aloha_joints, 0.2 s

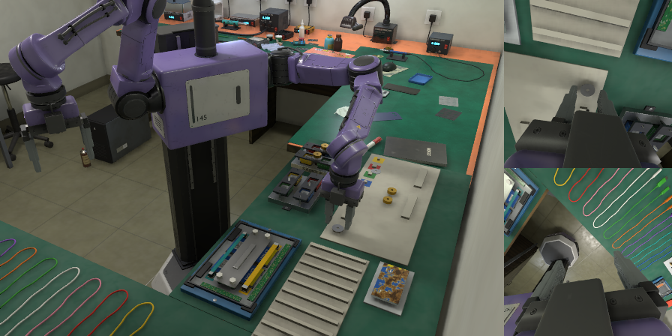R joints 165 -15 -51 105 49 -93 -27, 365 -459 1090, 0 0 -100, 0 -100 0, 94. L joints 100 29 72 83 -51 -94 23, 562 127 839, 0 0 -100, -83 -55 0, 41. Torso joints 656. Base. Camera 1260 -489 1563, -75 40 -53, 47 88 -1
[1.753, 0.515, 1.252, 1.452, -0.893, -1.632, 0.398, 0.43, 2.880, -0.256, -0.893, 1.831, 0.856, -1.620, -0.464, 1.00, 0.656, 0.000, 0.000, 0.000]

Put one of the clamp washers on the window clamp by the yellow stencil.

[1.731, 0.510, 1.239, 1.448, -0.923, -1.597, 0.387, 0.43, 2.881, -0.256, -0.893, 1.832, 0.855, -1.620, -0.464, 1.00, 0.656, 0.000, 0.000, 0.000]
